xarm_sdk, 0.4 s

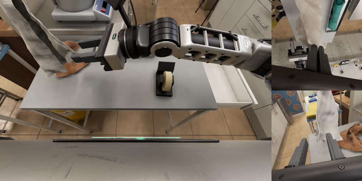R 333 144 1041, 10 96 -25, 99 -10 0, 40. L 389 277 1159, 17 -58 -80, 94 -14 30, 3. Base. Head 0 62. Camera 104 0 1253, 47 0 -88, 0 -100 0
right.set_servo_cartesian([332.7, 143.5, 1040.8, -179.1, -75.3, 83.4])
right.set_gripper_position(311)
left.set_servo_cartesian([388.8, 277.1, 1159.3, 159.4, 31.4, 70.3])
left.set_gripper_position(22)
base.move(0.0, 0.0, 0.0)
head.move(0.1, 62.0)

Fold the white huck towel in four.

right.set_servo_cartesian([336.3, 172.8, 1033.0, -179.5, -74.8, 83.2])
left.set_servo_cartesian([388.8, 277.1, 1159.4, 159.4, 31.4, 70.3])
left.set_gripper_position(32)
head.move(0.3, 61.9)
